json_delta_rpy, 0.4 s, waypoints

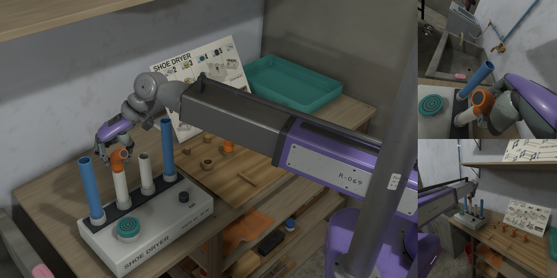R 161 767 242, -2 -1 -100, -37 93 0, 28, tips 15 23 122, 24 66 123, 6 66 123, -8 28 65, -17 31 57. Base. Camera -578 339 918, 78 19 -60, 23 -97 0

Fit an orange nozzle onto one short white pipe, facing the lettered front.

{"arm": {"position": {"x": -0.5, "y": 0.1, "z": -9.9}, "grip": 0.14, "thumb": {"thumb_x": 1.7, "thumb_y": 22.0, "thumb_z": -7.0}, "index": {"index_x": -1.9, "index_y": -12.4, "index_z": -3.0}, "middle": {"middle_x": -0.5, "middle_y": -11.6, "middle_z": -4.5}, "ring": {"ring_x": -0.2, "ring_y": -0.1, "ring_z": -0.6}, "little": {"little_x": 0.5, "little_y": -0.5, "little_z": 1.4}}, "base": {"forward": 0.1, "left": -0.1, "turn_left": 0.0}}
